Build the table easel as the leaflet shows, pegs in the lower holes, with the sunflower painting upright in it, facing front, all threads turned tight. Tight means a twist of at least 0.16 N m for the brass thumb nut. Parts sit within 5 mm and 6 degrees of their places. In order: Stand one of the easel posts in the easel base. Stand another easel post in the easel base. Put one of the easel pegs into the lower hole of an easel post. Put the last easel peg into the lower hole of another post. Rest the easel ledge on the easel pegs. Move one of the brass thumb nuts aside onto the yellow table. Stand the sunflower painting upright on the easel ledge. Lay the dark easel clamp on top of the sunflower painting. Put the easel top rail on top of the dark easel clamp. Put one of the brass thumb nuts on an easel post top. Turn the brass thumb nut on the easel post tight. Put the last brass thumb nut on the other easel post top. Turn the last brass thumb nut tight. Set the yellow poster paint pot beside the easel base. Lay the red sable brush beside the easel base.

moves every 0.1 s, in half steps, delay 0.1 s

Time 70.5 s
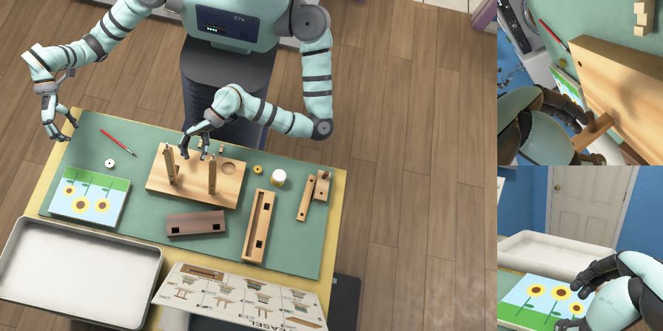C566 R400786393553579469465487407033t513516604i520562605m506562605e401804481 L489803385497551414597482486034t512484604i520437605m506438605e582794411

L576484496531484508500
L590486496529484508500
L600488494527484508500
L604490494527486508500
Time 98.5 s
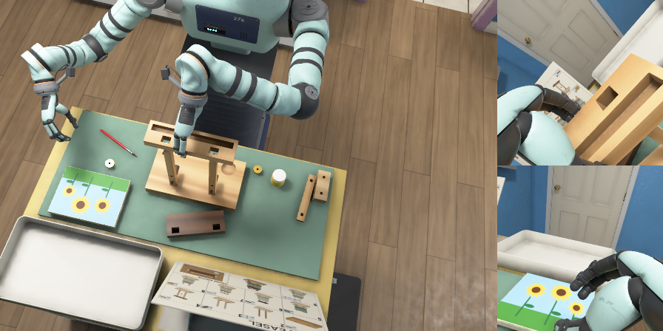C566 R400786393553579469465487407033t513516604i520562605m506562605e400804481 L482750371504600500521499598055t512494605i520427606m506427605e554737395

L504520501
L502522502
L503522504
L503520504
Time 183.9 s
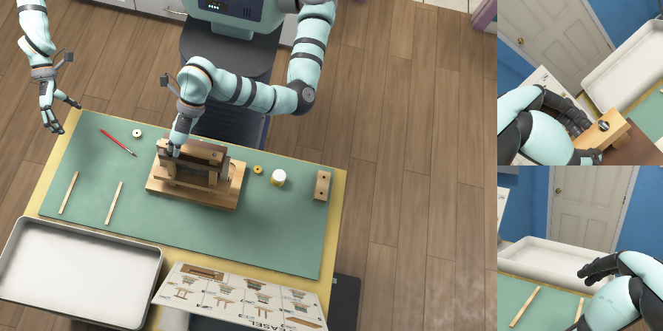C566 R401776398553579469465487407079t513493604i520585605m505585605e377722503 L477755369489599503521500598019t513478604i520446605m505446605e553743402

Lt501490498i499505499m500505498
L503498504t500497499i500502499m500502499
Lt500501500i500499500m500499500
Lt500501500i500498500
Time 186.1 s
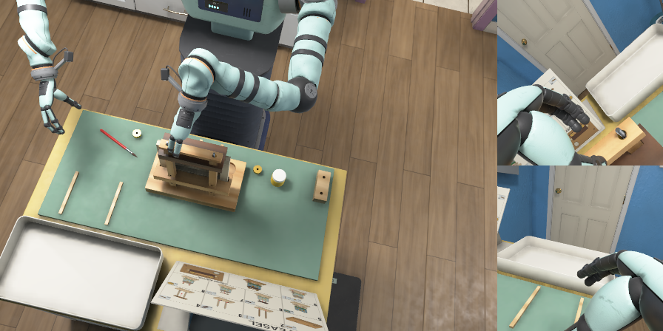C566 R401776398553579469465487407079t513493604i520585605m505585605e377722503 L478747368489599503521500598038t512486604i520436605m506435606e553738401

L538486537t500504500i500496500m500496500
L553480553500500498500e544492493
L566478564499500496500
L573482571501502496500
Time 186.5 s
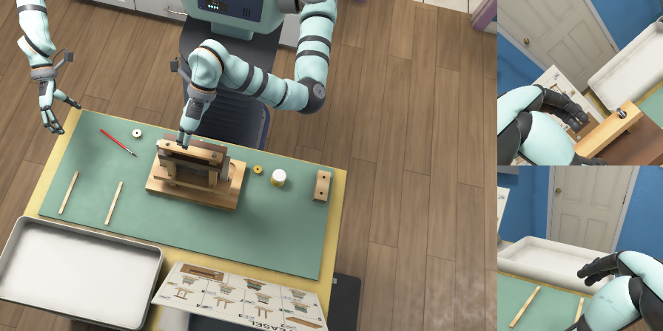C566 R401776398554579469465487407079t513493604i520585605m505585605e377722503 L486744377490599502521501598045t512489604i520432605m506432606e564735399

L575492571501500496500
L578510562501500494500e575476506
L576528552503500493500e573498510
L564538536503500495500e562514512
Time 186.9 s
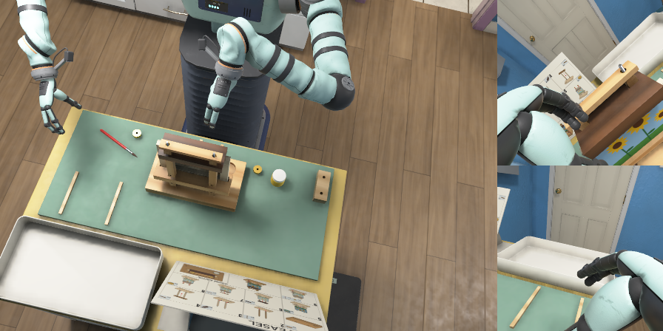C566 R401776398553579469465487407079t513493604i520585605m505585605e377722503 L505746391493600500521501598046t512489604i520432605m506431606e581731400

L551544522503500495500e545530511
L548552515
L547560513501500496500
L549572509e545574530
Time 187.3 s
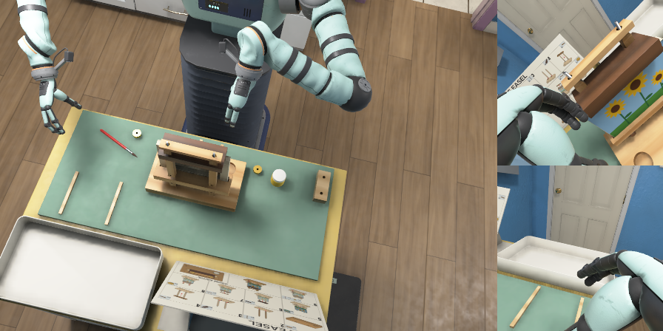C566 R401776398554579469465487407079t513493604i520585605m505585605e377722503 L514756395495600501521500598046t512489604i520432605m506431606e591739404

L549584502499500496500e543598540
L544590495499500496500e534606550
L536592489e528606560
L531592484500500498500e525598566
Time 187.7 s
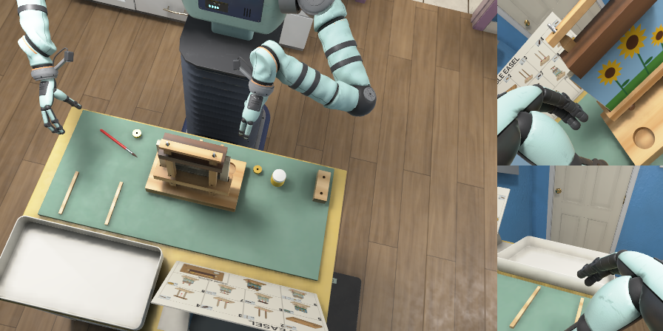C566 R401776398553579469465487407079t513493604i520585605m505585605e377722503 L524775394497600501521499598046t512490604i520432605m506431606e600762414

L531594482
L531594482497500496500
L529592482
L529590482
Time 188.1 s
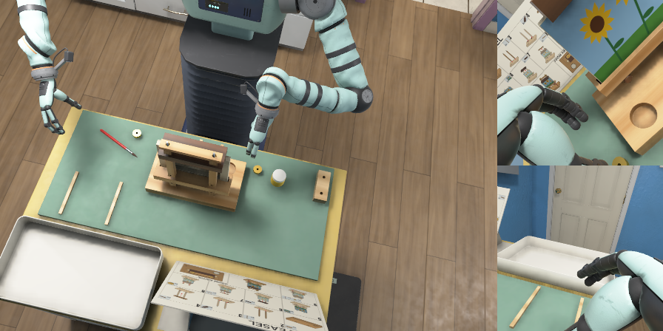C566 R401776398553579469465487407079t513493604i520585605m505585605e377722502 L530796390499600501521499598046t512490604i520432605m506431606e606776428

L527586482500500498500
L522566487
L515546491498500500500
L509522494
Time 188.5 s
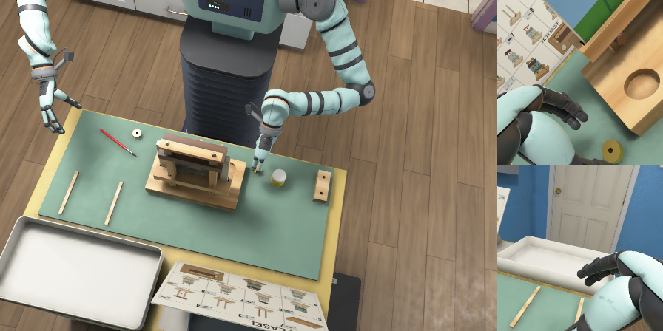C566 R401776398553579469465487407079t513493604i520585605m505585605e377722502 L535813386501600501521499598046t512490604i520432605m506431606e610779435

hold
hold
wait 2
L500498502
L498498500
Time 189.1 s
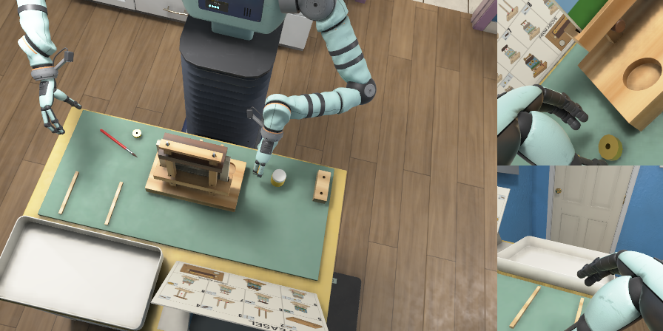C566 R401776398553579469465487407079t513493604i520585605m505585605e377722502 L536815386500600500521500598046t512490604i520432605m506431606e610780435

hold
hold
hold
L502512502
L502528502
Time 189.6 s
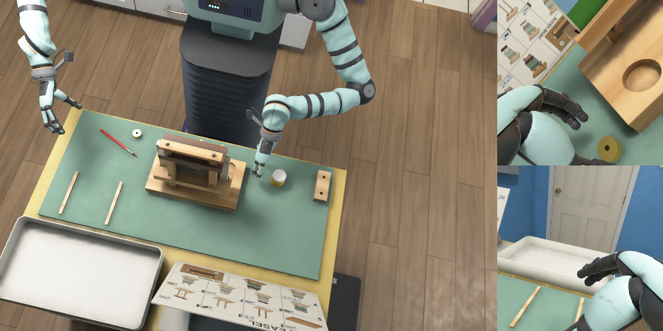C566 R401776398553579469465487407079t513493604i520585605m505585605e377722502 L535815385500600500521500598046t512490604i520432605m506431606e610780436

L500530502
L502528502t501496500i500503500m500503500
L502526502t501494500i500505500m500505500
L501522504i500505500m500505500
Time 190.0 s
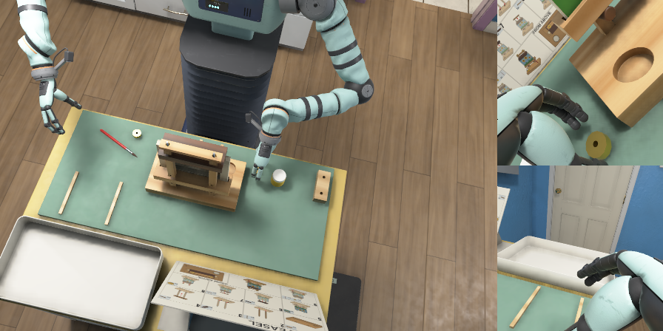C566 R401776398553579469465487407079t513493604i520585605m505585605e377722502 L535823385500600500521500598041t513487604i520434605m506433606e609782438

L501510504t500495500i500505500m500506500
Lt500496500i500505500m500506500
Li500505500m500506500
Lt500497500i500505500m500506500
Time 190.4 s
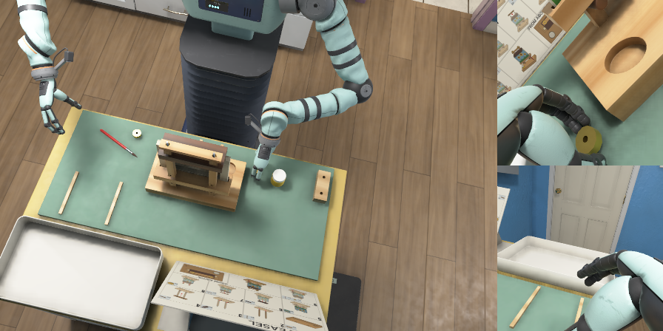C566 R401776398553579469465487407079t513493604i520585605m505585605e377722502 L535825386500600500521500598029t513482604i520440605m506440606e609783438

Lt500497500i500505500m500506500
L502498502t500496500i500505500m500506499
Lt500496500i500505500m500501499
Lt499500500i500501500m500502499
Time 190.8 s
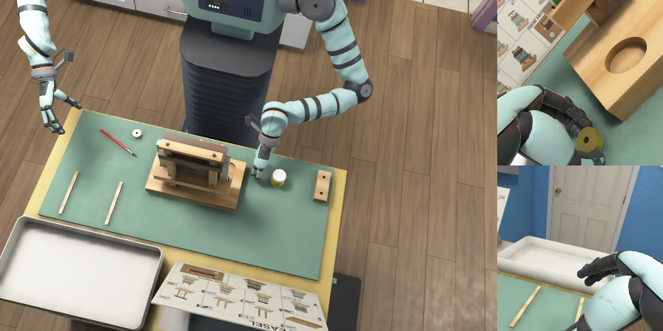C566 R401776398553579469465487407079t513493604i520585605m505585605e377722502 L535825386500600500521500598024t513480605i520444605m506445606e609783438

Lt500494499i500502499m499504499
Lt501488497i499505498m499507498
hold
Lt501488497i499505499m500507498
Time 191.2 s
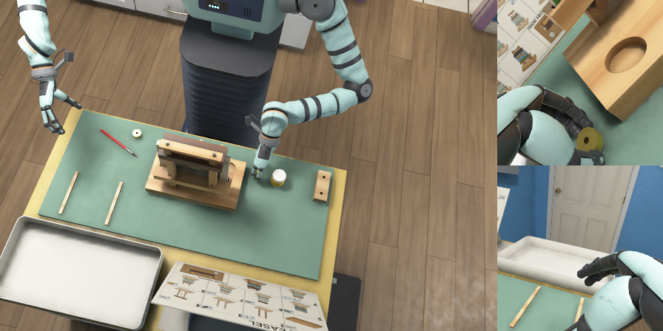C566 R401776398553579469465487407079t513493604i520585605m505585605e377722502 L535825386500600500521500598022t513479604i520445605m505445605e609783438

hold
L502496500
L502484500
L500472502
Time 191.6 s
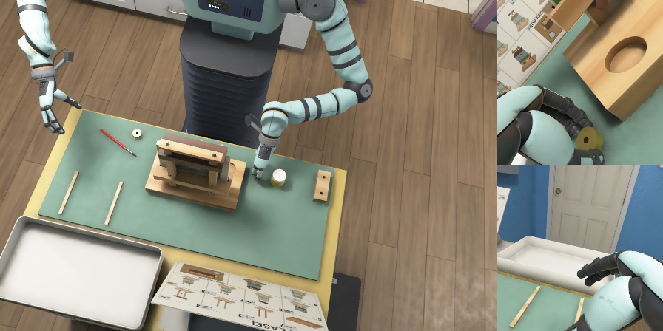C566 R401776398553579469465487407079t513493604i520585605m505585605e377722502 L535824385500600500521500598021t513479604i520445605m505445606e609782438

L500470502
L500472502
L502482502
L502492502
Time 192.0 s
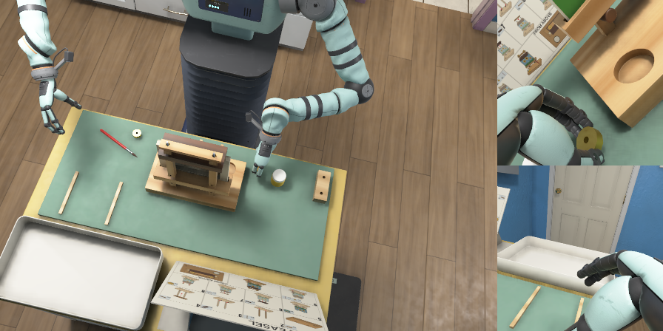C566 R401776398553579469465487407079t513493604i520585605m505585605e377722502 L535819386500600500521500598021t513479604i520445605m505445606e610781437

hold
hold
L498476498500498500500e495492485
L491450496500496500500
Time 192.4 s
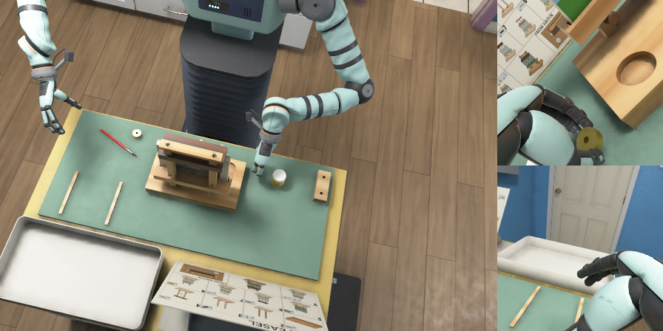C566 R401776398553579469465487407079t513493604i520585605m505585605e377722502 L535817385500600500521500598021t513479604i520445605m505445606e609781436

L486428491500492500500
L484412489500490500500
L482404489500490500500t500487497i499507498m500508497
L479402488500490498500t500486497
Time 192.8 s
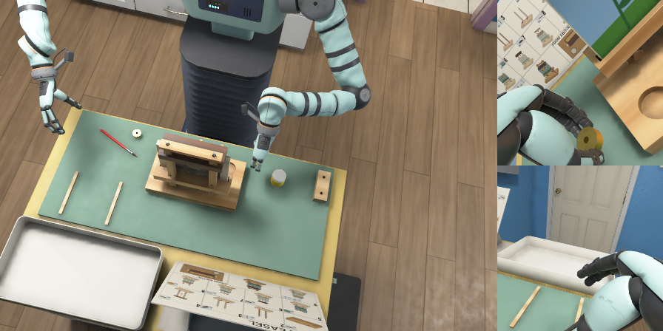C566 R401776398553579469465487407079t513493604i520585605m505585605e377722502 L531799383500600500514500599021t513479604i520445605m505446606e603777427

L479400488500490498500t501484496i499508498m500509497
L481400487500490500500e465440436
L479398488500488500500e472418432
L479400488500488500500m499509496e481388432
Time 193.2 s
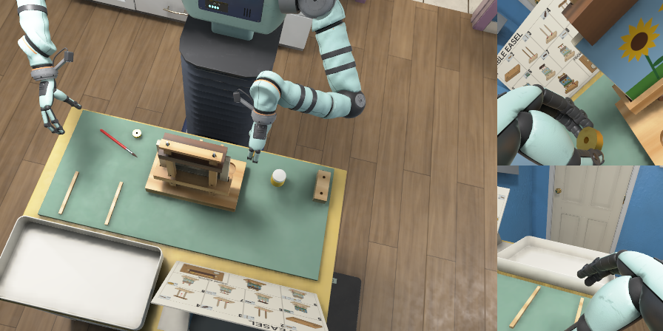C566 R401776398553579469465487407079t513493604i520585605m505585605e377722503 L526778380500600500506500600021t513479604i520446605m506446606e595765413

L476402484500488500500e486364440
L474402483500486500500e478360451
L472402481500482500500e469364465
L467404480500480500500e461376477
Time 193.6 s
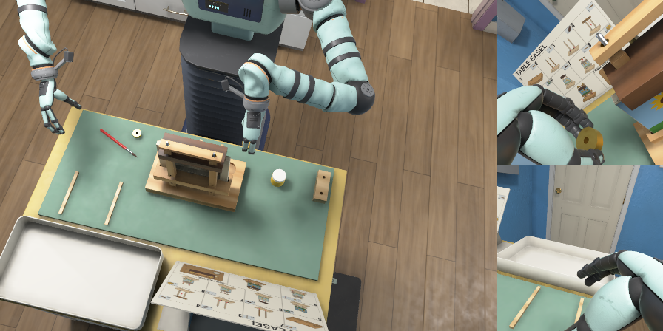C566 R401776398553579469465487407079t513493604i520585605m505585605e377722503 L519755375501600500492500600021t513479604i520446605m505446606e590735403

L461408477500480502500e446386486
L456418474500478502500e442392495
L449448467498472500500e426416498
L442478463498470500500e414456497
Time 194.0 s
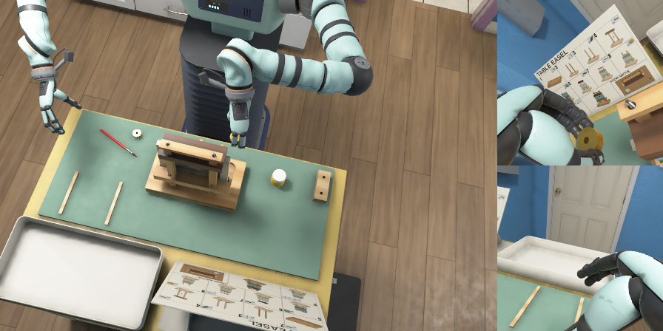C566 R401776398553579469465487407079t513493604i520585605m505585605e377722503 L510741369501600501476500597021t513479604i520446605m505446606e577711401

L447502468498474500500
L460518475498478500500
L479524486498488500500e465496501
L493526495498496502500
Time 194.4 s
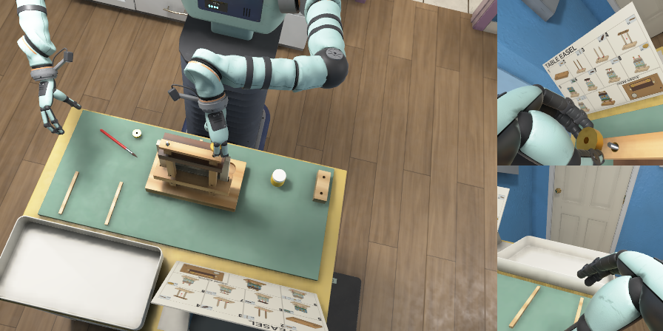C566 R400776398554579469465487407079t513493604i520585605m505585605e377722503 L500744363502600501460500592021t513479604i520446605m505446606e564708401

L500514502
L503504504498500500500
hold
hold
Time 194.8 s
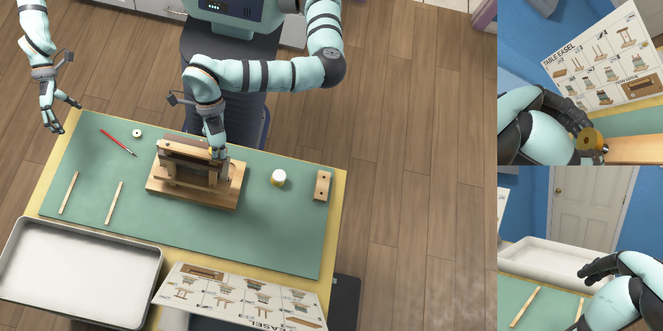C566 R401776398553579469465487407079t513493604i520585605m505585605e377722503 L500747363501600500460501592021t513479604i520446605m505446606e563709401

hold
hold
hold
L507496503
hold
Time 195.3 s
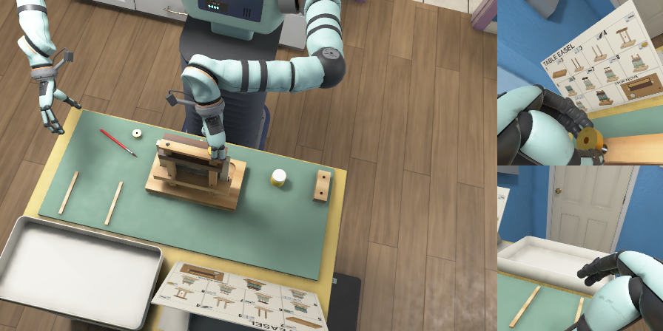C566 R401776398553579469465487407079t513493604i520585605m505585605e377722503 L500747363501600500460501592021t513479604i520446605m505446606e564709401

hold
hold
L503502504498500502500
L505508503
L504510501498500502500
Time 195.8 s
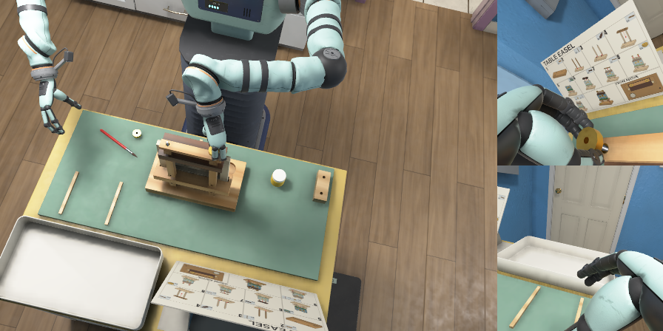C566 R400776398553579469465487407079t513493604i520585605m505585605e377722503 L500748364501600499460501592021t513479604i520446605m505446606e564710401

L502508502
hold
hold
hold
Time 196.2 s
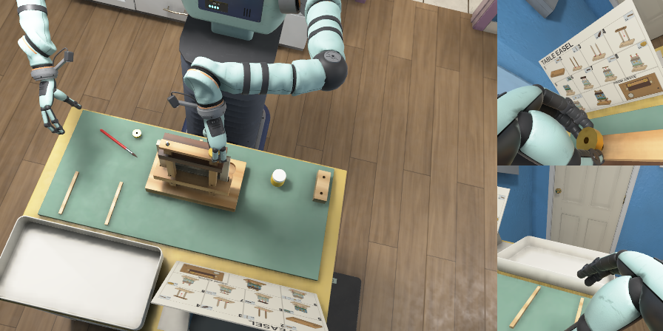C566 R401776398553579469465487407079t513493604i520585605m505585605e377722503 L500749363500600499460501592021t513479604i520446605m505446606e564711401

L502504502502500500500t501491498i499504499m500504499
L502508502504506499500t500499500i500501500m500501500
L502506502502542500500
L500502502500582500500t500499500i500501500m500501500
L502500502500598502500
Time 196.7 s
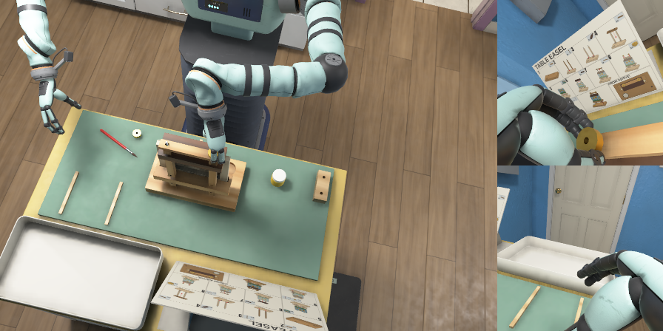C566 R400776398554579469465487407079t513493604i520585605m505585605e377722503 L500751363501600501481500598023t513481605i520446606m505446606e571719399

L504500501500602502500e553586502
L502500502500602500500
L500500502500602500500t499497499
L498498502500602502500t499496499m500502499
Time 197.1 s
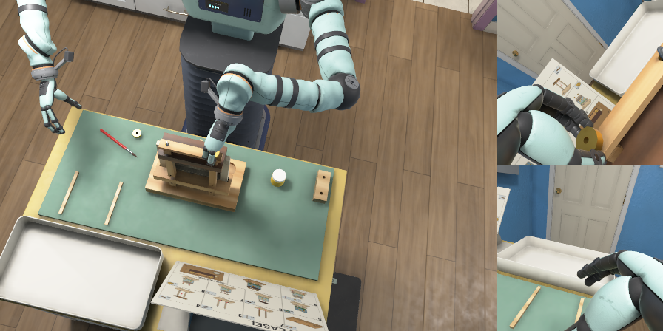C566 R401776398553579469465487407079t513493604i520585605m505585605e377722503 L500751363501600501554499584023t514481605i520445606m505445606e580734400

L501498504500602502500i500502499e495544503
L503498504500602502500t498496499
L503498504500602502500t499496499i499503499
L503498504500602502500t500493499i499504500m500504499
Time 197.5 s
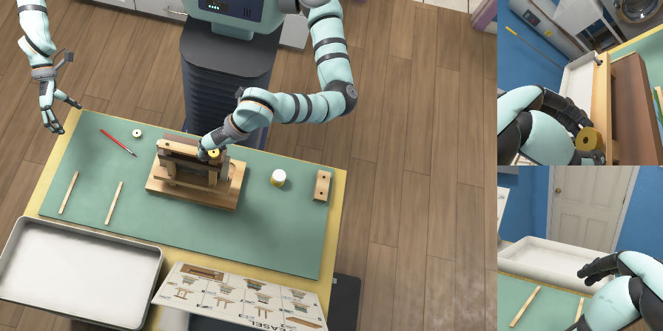C566 R401776398553579469465487407079t513493604i520585605m505585605e377722503 L499751364501600501597499522023t513481605i521446605m505446606e576740400

L501498504500602502500t501488498i499506499m500506498
L501498504500600500500t501484496i499508498m500508497
L503498504500594500500t500488497i499506498m500506497
L505496503498562500500t500497499i500502499m500502499
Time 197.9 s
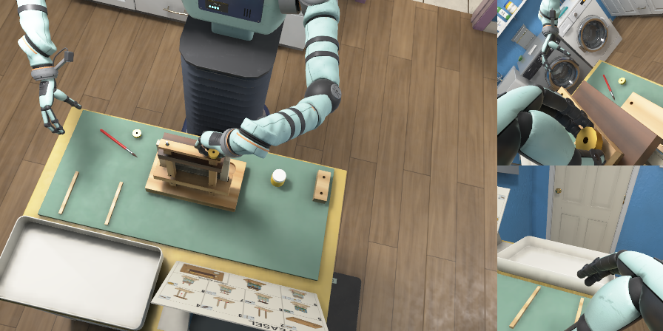C566 R401776398553579469465487407079t513493604i520585605m505585605e377722503 L499751364500600501581501441021t514480604i520447606m505446606e561732399

L508494500498518498500t500501500i500499500m500499500
L509494502499460496500t500502500i500498500m500498500
L507496503500412498500t499502500i500497500m500497500e571548500
L507496503498394500500t500503500i500497500m500497500
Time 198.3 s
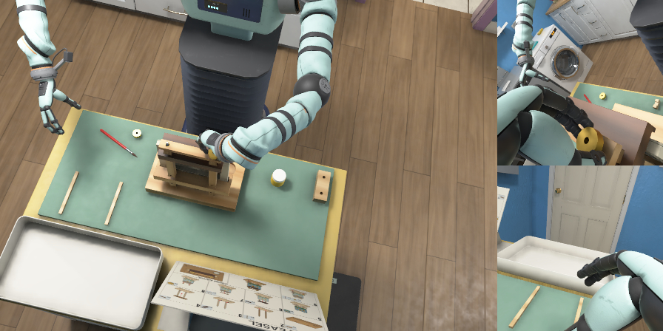C566 R400776398554579469465487407079t513493604i520585605m505585605e377722503 L500751364501600501588499452025t514482605i520445606m505445606e567735399

L504496501498390500500t500506500i500493500m500493500
L500498502500388502500t499503500i500493500m500493500e559514509
L498498502498388502500t499500500
L500498502498392500500i500498500m500498500
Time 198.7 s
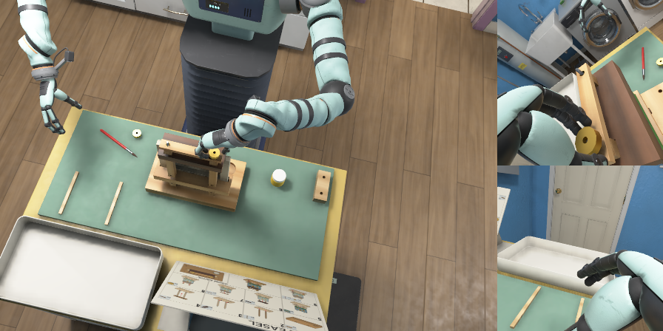C566 R401776398553579469465487407079t513493604i520585605m505585605e377722503 L500751364501600501594498533036t513486605i520438606m505438606e580738401

L501496504498392500500e504462497
L501496504498390502500
L502496502498390502500
L502496502500392500500
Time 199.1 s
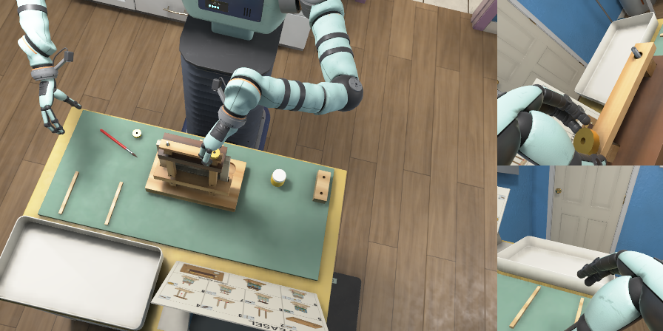C566 R401776398553579469465487407079t513493604i520585605m505585605e377722503 L500751364500600501539499592035t513484605i520437606m505437606e578727400

L502496502500392500500
L500496502500390498500
L502496502500396498500t500497500i500504500m500504500
L502492502498430498500t500495500i500506500m500506500e434436519
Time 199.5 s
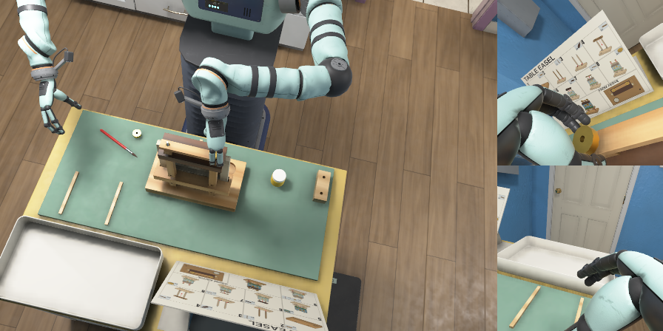C566 R401776398553579469465487407079t513493604i520585605m505585605e377722503 L499751364500600501459499591035t513484605i520437606m505437606e562708401

Lt500495500i500506500e472462514
L505496503500530500500t500495500i500506500m500506500
L507498503502576500500t500496500m500500499
L505498503502594502500t500496499i499503499m500503498
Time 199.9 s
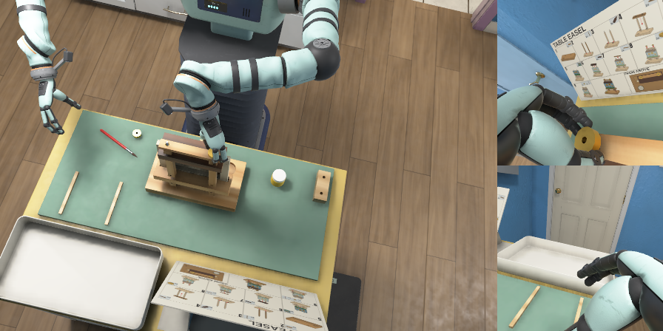C566 R400776398554579469465487407079t513493604i520585605m505585605e377722503 L499751364501600500457500590024t513479605i521444606m505443606e565709401

L503498504500596502500t501486496i498507498m500507497
L502498502500596502500t501479492i498511496m500511496e562580496
L502498502500598500500t501480494
L503498504500598500500t500481494i499512497m500510497
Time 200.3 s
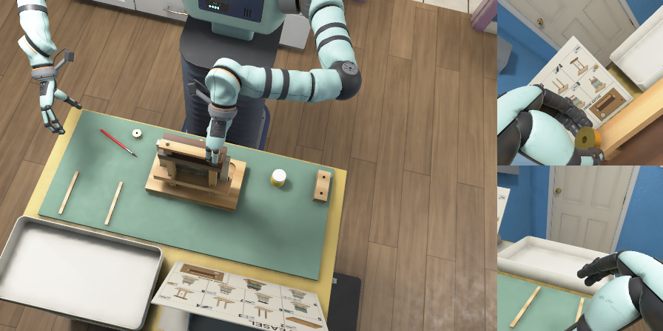C566 R401776398553579469465487407079t513493604i520585605m505585605e377722503 L500751364501600501528499596020t514477604i520445605m505444605e579724400

L503496504500598502500i499511497
L504496501500598502500t500482494i499510497m500509497e511552504
L504498501500598502500t500484495i499508497m500508497
L502498502502596502500t499487496i498507498m500507498
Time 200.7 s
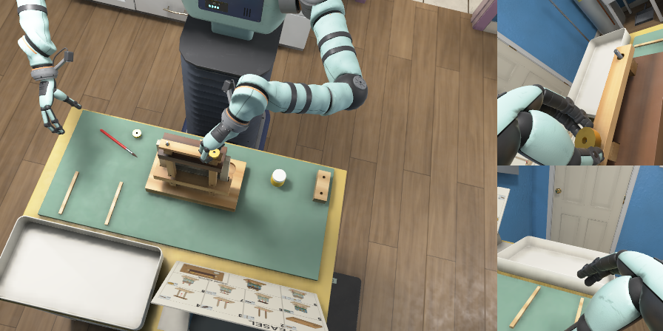C566 R401776398553579469465487407079t513493604i520585605m505585605e377722503 L500751364501600500586499552020t514477604i521446605m505444605e583735401

L502498502502596502500t499489497i498506498m500506498
L502496502500596502500i499505499
L502496502500596500500t499489497m500505498
L502498502500596500500
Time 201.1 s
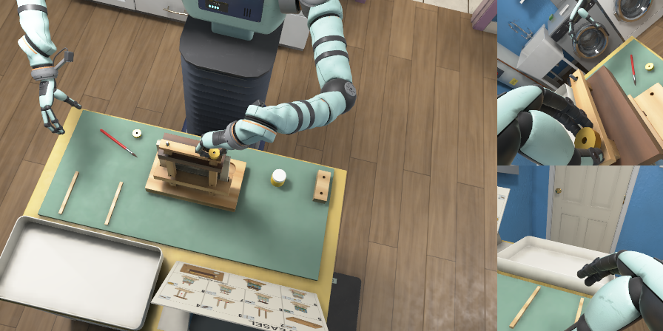C566 R401776398553579469465487407079t513493604i520585605m505585605e377722503 L500751364500600501598500482021t513478604i520445605m505444605e572734399

L500498502500590500500
L500496502500556500500
L503496504498520498500m500506498
Lt499488497i499506498
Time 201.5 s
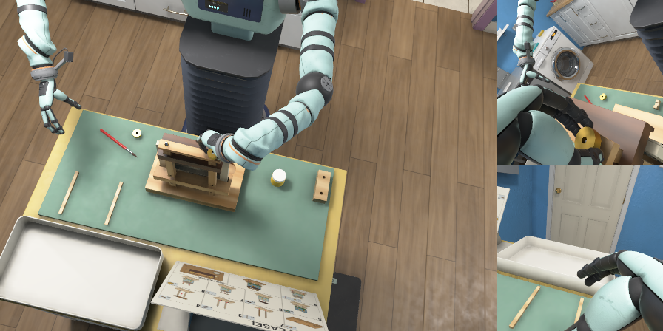C566 R400776398554579469465487407079t513493604i520585605m505585605e377722503 L500751364500600500576500434021t513478604i521445605m505444605e560729399

Lt499492498i499504499m500505499
hold
hold
hold
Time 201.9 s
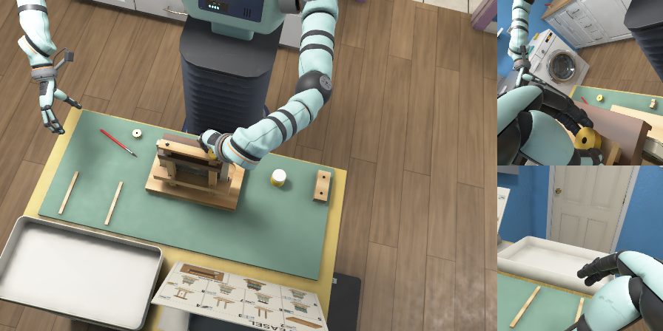C566 R401776398553579469465487407079t513493604i520585605m505585605e377722503 L500751364500600500576500435022t513478604i520445605m505444605e560729399

L502496502500502500500t500496499i500502499m500502499
L502496502500498500500t500499500i501500500m500499500
L503498504500458500500t500501500i500499500
L505498503500414500500t500501500i500498500m500498500e580546501
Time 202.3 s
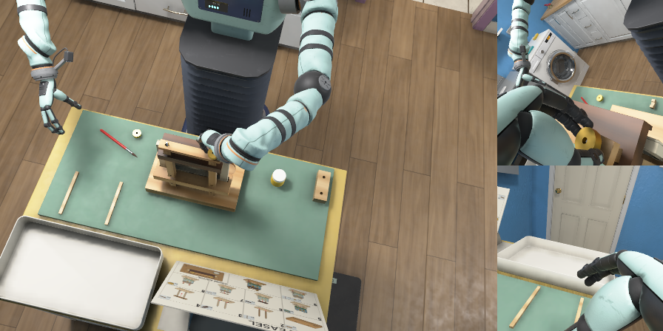C566 R400776398554579469465487407079t513493604i520585605m505585605e377722503 L499751364501600500579499438023t513479604i521444605m505443605e563730399

L507496503500394500500t500502500i499497500m500498500
L505496503500390502500t500503500i500497500m500497500
L501498504498390502500t500505500i500494500m500496500
L499498504498390502500t500503500i500495500e544488508
